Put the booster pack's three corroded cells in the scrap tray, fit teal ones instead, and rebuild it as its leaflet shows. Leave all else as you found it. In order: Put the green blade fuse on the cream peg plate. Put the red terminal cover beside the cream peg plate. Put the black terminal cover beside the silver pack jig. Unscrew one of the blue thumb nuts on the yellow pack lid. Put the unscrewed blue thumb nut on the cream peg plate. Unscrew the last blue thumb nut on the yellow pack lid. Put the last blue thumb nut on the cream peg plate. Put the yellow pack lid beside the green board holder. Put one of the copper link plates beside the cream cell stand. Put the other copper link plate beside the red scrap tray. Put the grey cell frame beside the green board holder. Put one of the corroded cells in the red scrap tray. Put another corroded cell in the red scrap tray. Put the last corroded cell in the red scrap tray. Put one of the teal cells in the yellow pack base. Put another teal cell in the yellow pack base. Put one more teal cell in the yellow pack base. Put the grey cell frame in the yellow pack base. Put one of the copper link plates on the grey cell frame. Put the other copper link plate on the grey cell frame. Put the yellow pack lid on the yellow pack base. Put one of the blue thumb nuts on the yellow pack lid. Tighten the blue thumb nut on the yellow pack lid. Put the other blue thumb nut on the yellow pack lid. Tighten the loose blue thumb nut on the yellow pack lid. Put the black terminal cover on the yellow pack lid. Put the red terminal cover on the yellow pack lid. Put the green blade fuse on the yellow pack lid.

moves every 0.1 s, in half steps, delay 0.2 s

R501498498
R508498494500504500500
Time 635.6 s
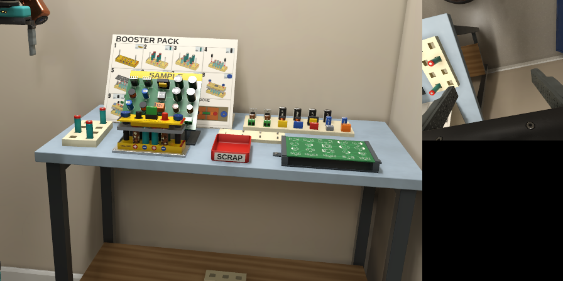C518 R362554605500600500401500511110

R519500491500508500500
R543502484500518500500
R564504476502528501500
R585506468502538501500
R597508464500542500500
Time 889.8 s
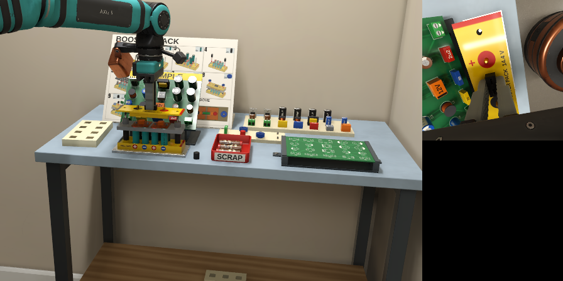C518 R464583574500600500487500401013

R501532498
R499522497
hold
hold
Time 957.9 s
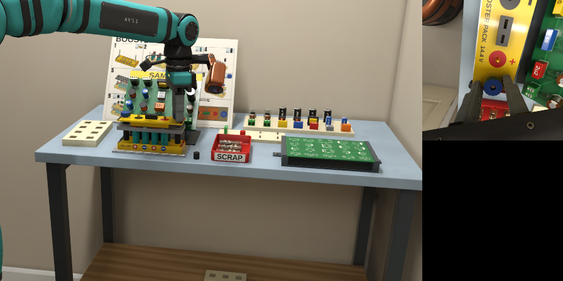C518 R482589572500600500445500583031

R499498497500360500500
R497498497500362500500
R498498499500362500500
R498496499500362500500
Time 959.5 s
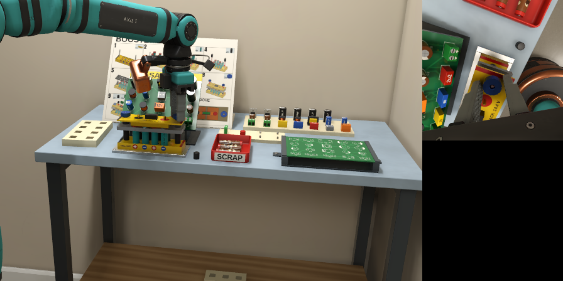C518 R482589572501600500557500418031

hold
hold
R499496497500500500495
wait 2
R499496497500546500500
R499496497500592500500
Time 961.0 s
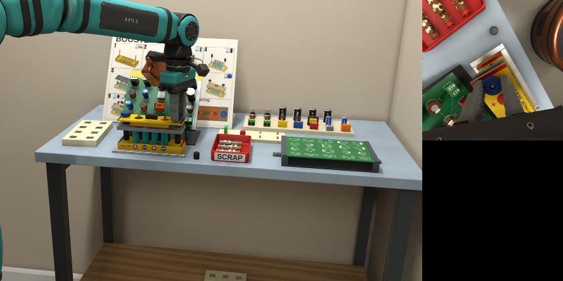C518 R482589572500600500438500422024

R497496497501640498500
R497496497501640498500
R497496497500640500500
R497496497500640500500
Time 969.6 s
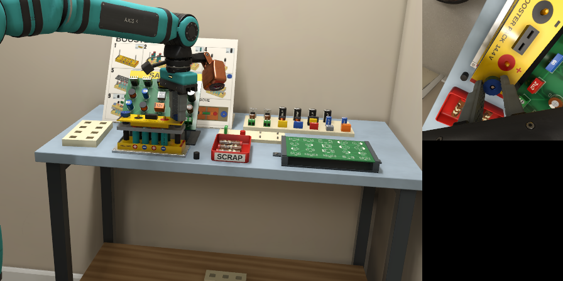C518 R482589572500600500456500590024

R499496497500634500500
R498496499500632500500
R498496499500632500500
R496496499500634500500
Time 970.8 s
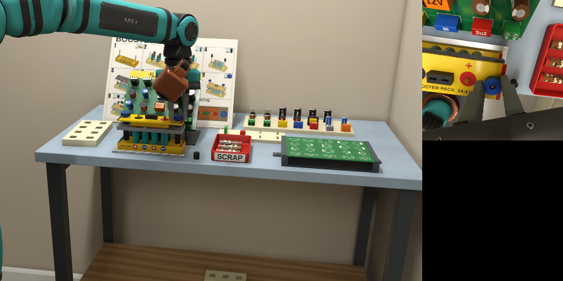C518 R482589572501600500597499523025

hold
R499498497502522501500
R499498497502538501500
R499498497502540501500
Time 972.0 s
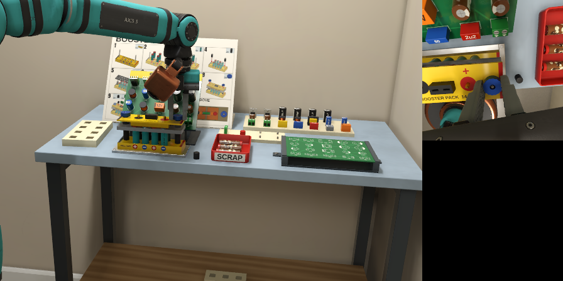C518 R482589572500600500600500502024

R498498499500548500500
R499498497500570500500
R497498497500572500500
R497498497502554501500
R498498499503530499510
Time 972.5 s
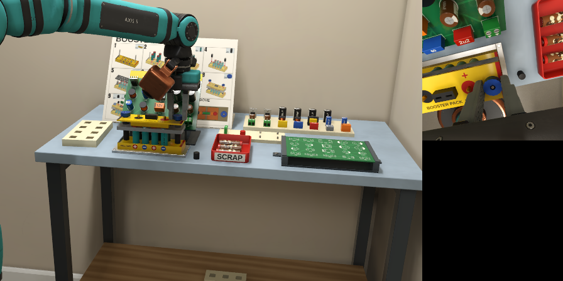C518 R482589572500600500597500475025

R498498499501512498507
R499498497500504500500
hold
hold
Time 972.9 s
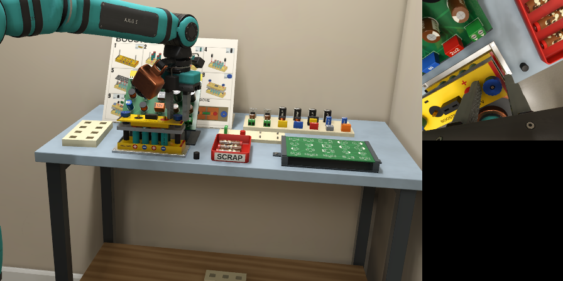C518 R482589572501600500590499457032

hold
R496496499
hold
hold
hold
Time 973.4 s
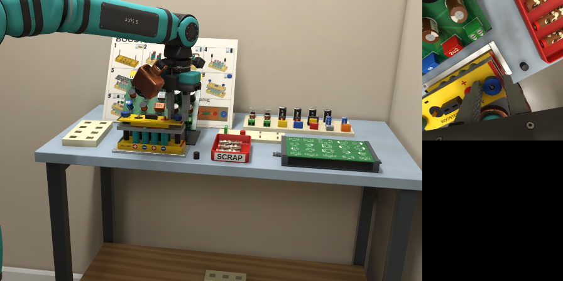C518 R482589572500600500590500457032

R498498499500454500500
R498498499500408500500
R498498499500370500500
R499496497501362498500
R499496497501360498500
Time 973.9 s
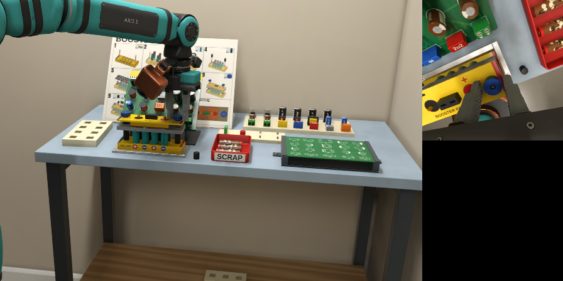C518 R482590572500600500599500487032

R499496497501360498500
R498498499498360499500
R498498499498362499500
R496498499499362497500
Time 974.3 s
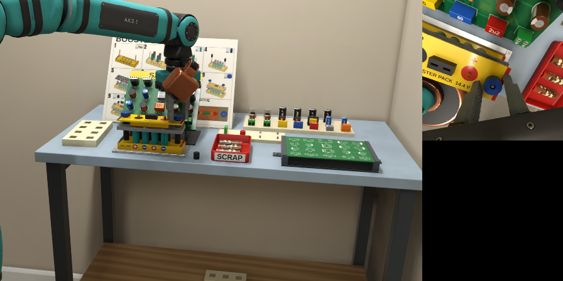C518 R482589572500600500576500565032

R497496497501362498500
R497496497500360500500
R499498497500360500500
R499498497500360500500
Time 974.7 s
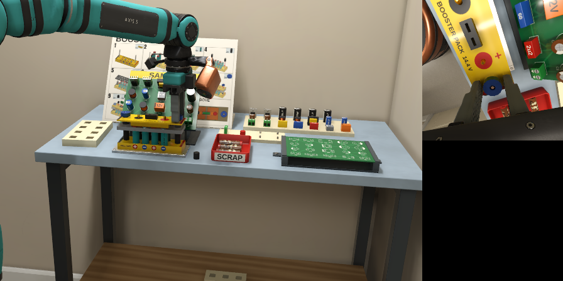C518 R482589572501600500504500600032

R499498497500360500500
R499496497500360500500
R498498499500362500500
R498498499500362500500
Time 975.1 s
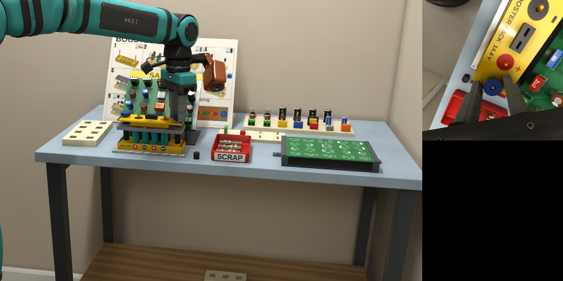C518 R482589572500600499422501562032

R496496499500362500500
R499496497500360500500
R499496497500360500500
R499498497500360500500
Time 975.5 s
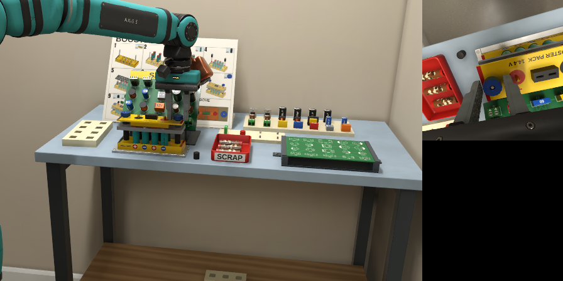C518 R482589572501600500400501495032

R498498499500360500500
R498498499499360502500
R499498497499362502500
R499498497498362499500
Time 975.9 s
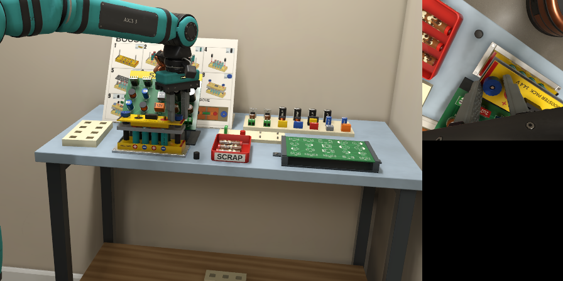C518 R482589572501600500437501423032

R497496497500362500500
R496496499500360500500
R498498499500368500500
R498498499498406499500
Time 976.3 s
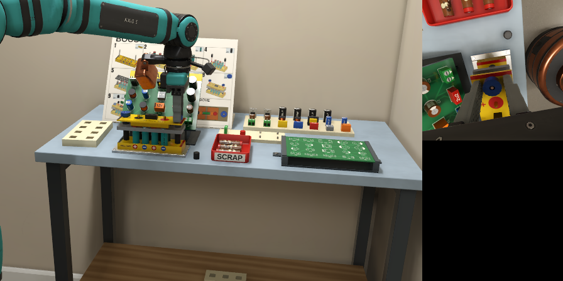C518 R482589572500600500514500401032

R498498499498448499489
hold
R499496497500494500500
hold
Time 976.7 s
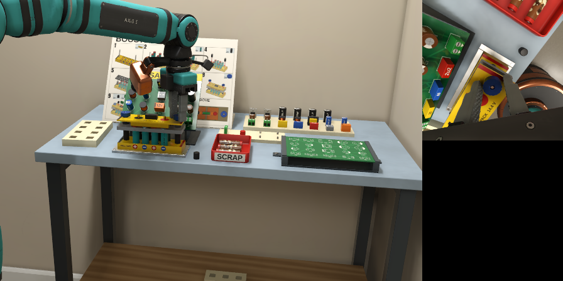C518 R482590572500600500562500422025

hold
R499496497500500500495
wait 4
R498496499500510500500
R498496499500520500500
R498496499500520500500
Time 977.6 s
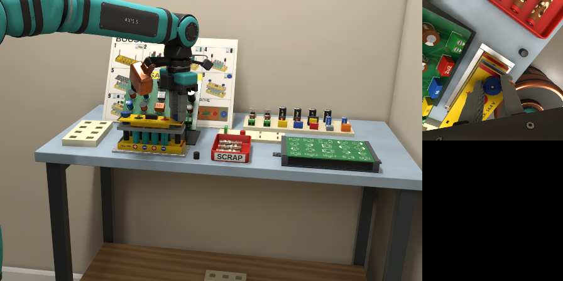C518 R482590572500600500562500422024

R497496497501514498500
hold
R497498497501504498500
R497498497500504500500
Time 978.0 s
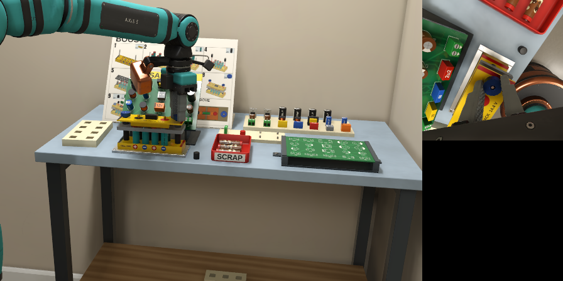C518 R482589572501600500555500416024

hold
hold
hold
R497498497500536500500
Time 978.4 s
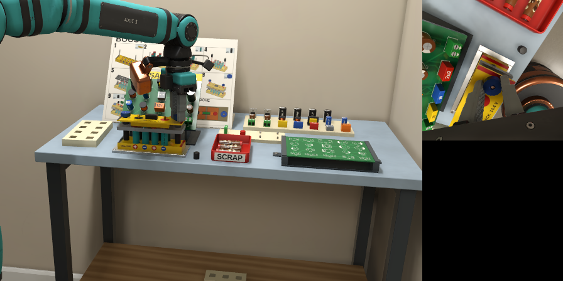C518 R482589572501600500553500416024

R497498497500570500500
R498498499500600500500
R498498499502608501500
R499498497502610501500
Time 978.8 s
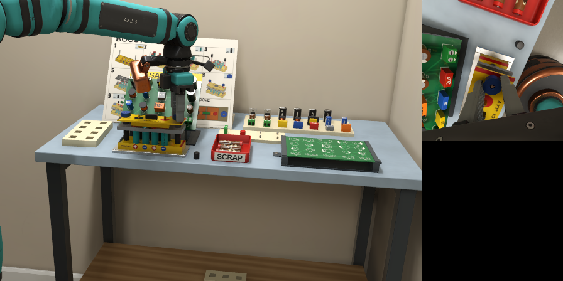C518 R482590572501600500517499402025

R499496497502602501500
R499496497500574500500
R499498497500542500500
hold
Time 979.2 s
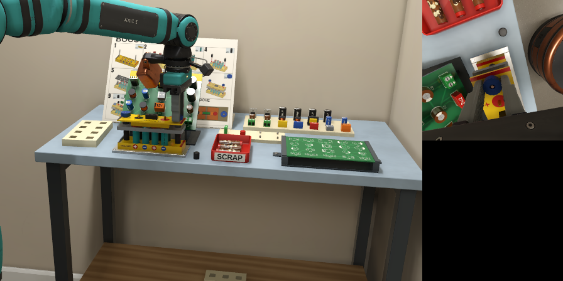C518 R482590572500600500467500406025

R497498497500506500500
hold
hold
hold
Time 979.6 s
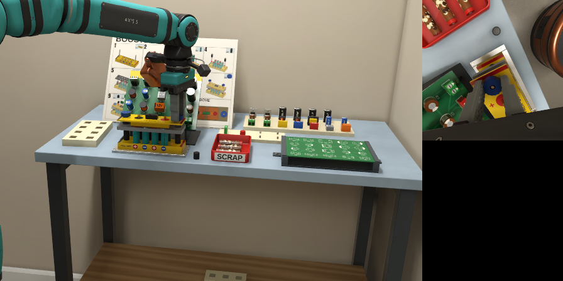C518 R482590572500600500460500408024

R497498497500536500500
R497498497500572500500
R497498497500600500500
R499498497500606500500
R499498497500610500500
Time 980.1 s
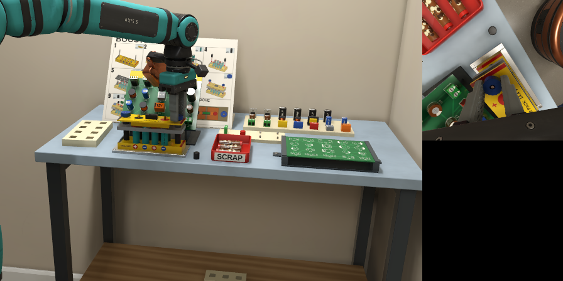C518 R482590572500600500440500420025

R497496497500604500500
R497496497501574498500
R496498499501542498500
hold
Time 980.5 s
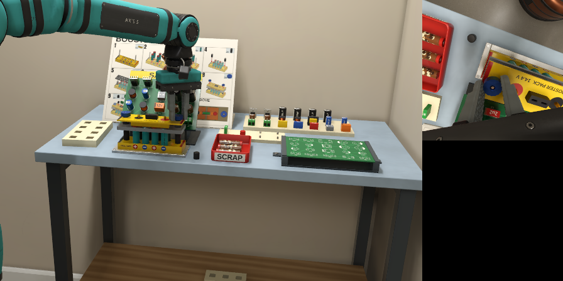C518 R482590572500600500405500470025

R496498499500506500500
hold
hold
R497498497500502500510
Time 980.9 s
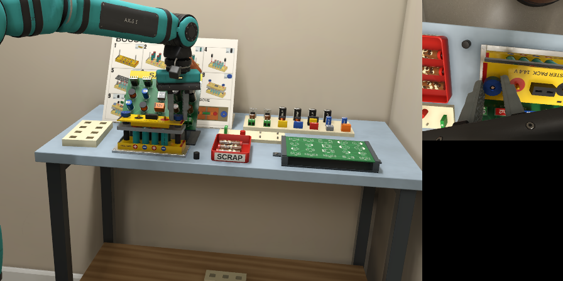C518 R482590572501600500402501481025

R497498497500502500509
hold
hold
R498496499
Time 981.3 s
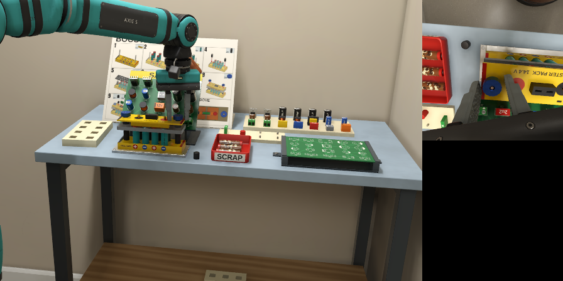C518 R482590572501600500402501483034

hold
R498494499
R499482497
R499464497
R499442496500508500500
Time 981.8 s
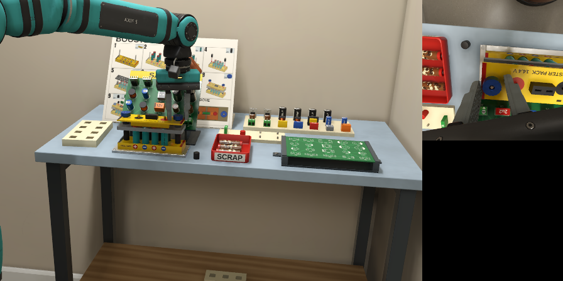C518 R482588572500600500402500483034

R502432494500518500500
R505448491500532500500
R507476490500542500500
R510498488500546500500
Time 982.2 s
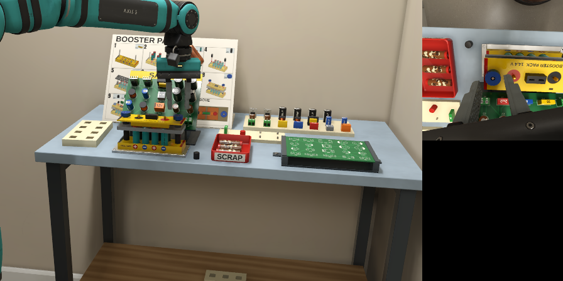C518 R483579571500600500400500491034

R510506488500548500500
R511506487500548500500
R511506487501548498500
R511506487501548498500
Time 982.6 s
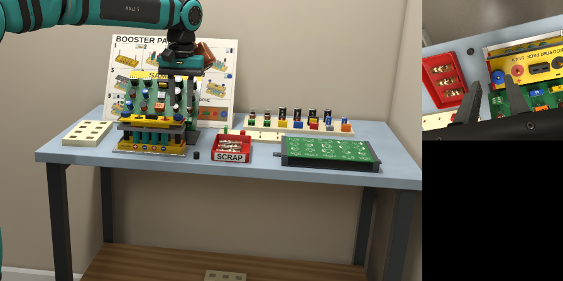C518 R485580569500600500402500519034

R510506488501548498496
R510506488500548500500
R510506488500548500500
R511506487500548500500
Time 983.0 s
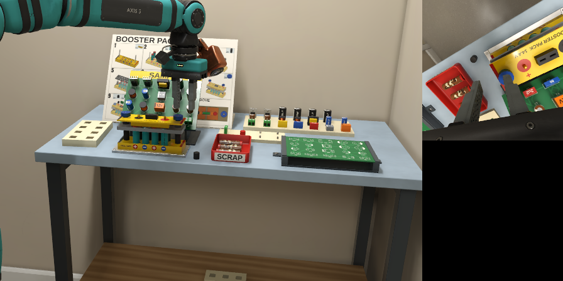C518 R487581568501600500412501547030

R511506487500548500500
R511506487500548500500
R510506488500548500500
R510506488500548500500
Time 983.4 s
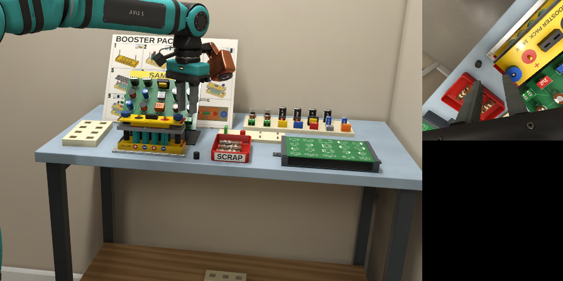C518 R489583566500600500429500570030

R510506488501548498500
R511506487501548498500
R511506487501548498500
R511504487500548500500
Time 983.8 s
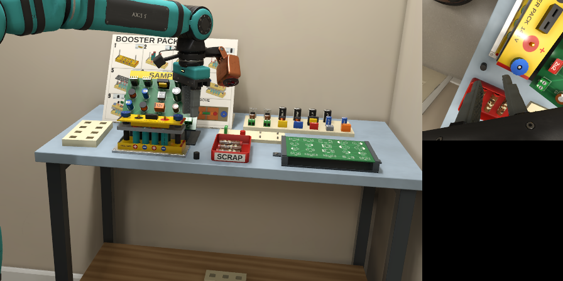C518 R491584564500600500452500588030

R510506488500548500500
R510506488500548500500
R508508488500548500500
R508518488500546500500
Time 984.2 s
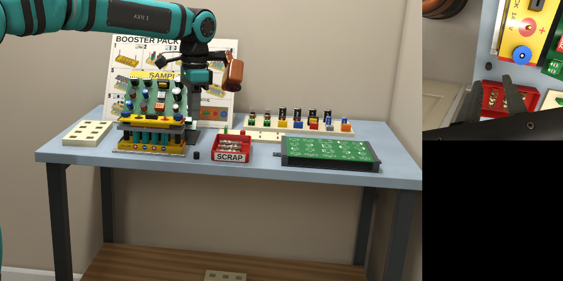C518 R493586562500600500479500598030

R508534488500542500500
R507558492500528500500
R504576495500516500500
R499576497
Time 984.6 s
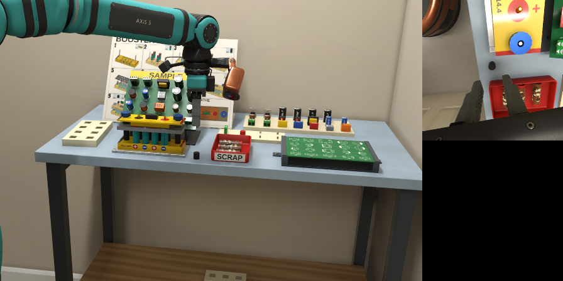C518 R495591560500600500504500600030

R498562499
R499534497
R499514497
hold
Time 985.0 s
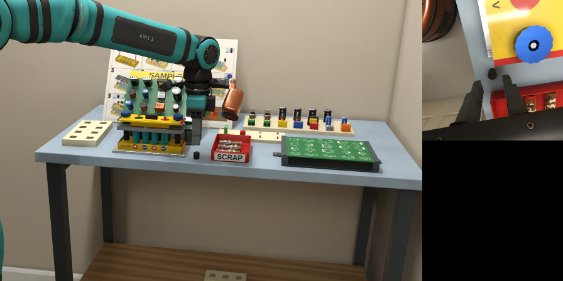C518 R495603560500600500506500600030

hold
R496506499501500498500
R496516499
R496526499
R498530499
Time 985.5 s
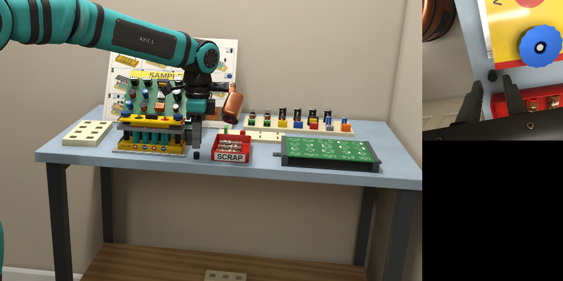C518 R495605560500600500506500600030

R499530497
R499524497
R499514497
hold
